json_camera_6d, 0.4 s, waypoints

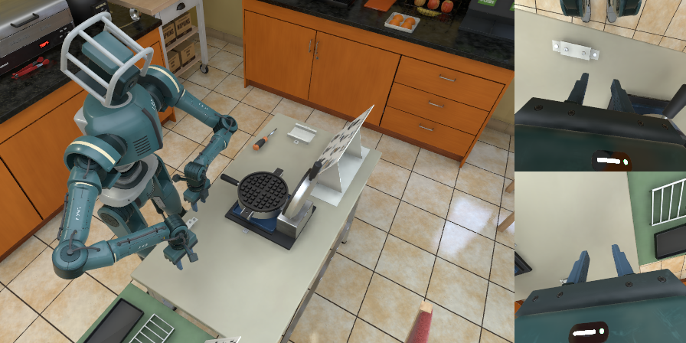R -252 312 1355, 1 68 74, -60 59 -54, 42. L -235 132 1570, -4 64 77, 53 -64 55, 42. Base. Camera 1358, 1 -68 -74
{"right": {"position": [-0.252, 0.312, 1.355], "rotation": [0.799, 0.437, -0.413, -0.601, 0.591, -0.538], "gripper": 0.042}, "left": {"position": [-0.235, 0.132, 1.570], "rotation": [-0.846, -0.430, 0.316, 0.533, -0.639, 0.555], "gripper": 0.042}, "base": [0.000, 0.000, 0.000]}

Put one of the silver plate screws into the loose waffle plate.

{"right": {"position": [-0.251, 0.312, 1.355], "rotation": [0.797, 0.439, -0.415, -0.604, 0.587, -0.539], "gripper": 0.042}, "left": {"position": [-0.279, 0.190, 1.600], "rotation": [-0.973, -0.177, 0.150, 0.232, -0.732, 0.641], "gripper": 0.042}, "base": [0.000, 0.000, 0.000]}
